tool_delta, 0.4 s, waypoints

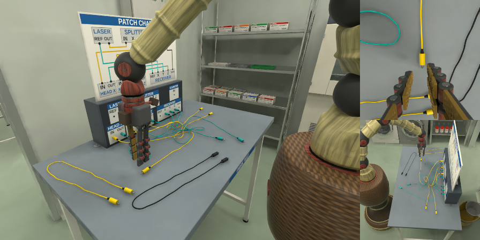R -141 342 494, -2 100 -2, 81 1 -58, 25. Base. Camera 418, -1 40 92, 100 2 0

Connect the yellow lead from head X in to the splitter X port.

R504505508499500499500 B500500500
